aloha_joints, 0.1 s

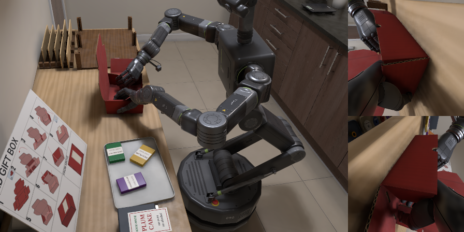R joints 96 49 -98 114 42 -30 -15, 575 -98 23, 79 -2 -61, 3 100 0, 17, tips 15 30 124, 21 62 126, 4 62 125, -12 63 121, -28 64 109. L joints 98 48 -96 109 62 -31 -32, 582 99 22, 73 2 -68, 1 100 3, 7, tips 14 -38 123, 21 -62 124, 4 -58 125, -12 -59 121, -28 -61 109. Torso joints 190. Base. Camera 558 1152 853, -16 -76 -63, -99 14 7
[1.702, 0.840, -1.679, 1.896, 1.078, -0.544, -0.551, 0.08, 0.014, -0.038, 0.123, 0.021, -0.062, 0.124, 0.004, -0.058, 0.125, -0.012, -0.059, 0.121, -0.028, -0.061, 0.109, 1.682, 0.863, -1.706, 1.983, 0.741, -0.526, -0.268, 0.18, 0.015, 0.030, 0.124, 0.021, 0.062, 0.126, 0.004, 0.062, 0.125, -0.012, 0.063, 0.121, -0.028, 0.064, 0.109, 0.190, 0.000, 0.000, 0.000]

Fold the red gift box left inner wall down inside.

[1.678, 0.841, -1.689, 1.900, 1.018, -0.533, -0.540, 0.00, 0.017, -0.048, 0.120, 0.021, -0.062, 0.124, 0.005, -0.055, 0.124, -0.012, -0.058, 0.121, -0.028, -0.061, 0.109, 1.653, 0.864, -1.689, 1.987, 0.689, -0.526, -0.250, 0.33, 0.015, 0.018, 0.125, 0.021, 0.072, 0.126, 0.004, 0.072, 0.125, -0.012, 0.073, 0.121, -0.028, 0.073, 0.109, 0.189, 0.000, 0.000, 0.000]
